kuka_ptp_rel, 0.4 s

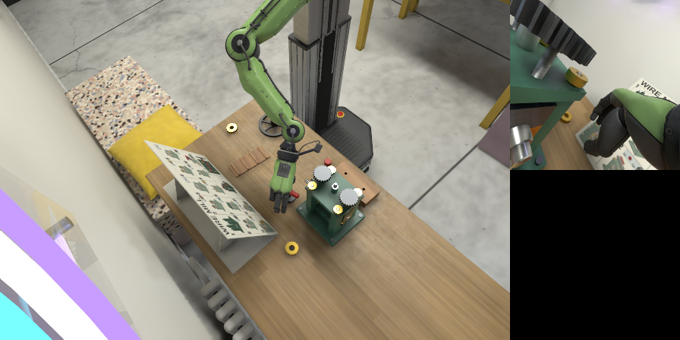R joints -26 68 89 -50 95, 383 -651 110, 14 -31 -94, 53 -78 34, 38, tips 15 20 124, 24 73 126, 6 73 125, -10 40 66. Torso joints 831. Base. Camera 731 -906 1071, -45 24 -86, 63 77 -11

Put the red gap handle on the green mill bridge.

PTP_REL {A1 2.70, A2 -7.18, A3 9.33, A4 -23.21, A5 6.14}
GRIP(38.2)
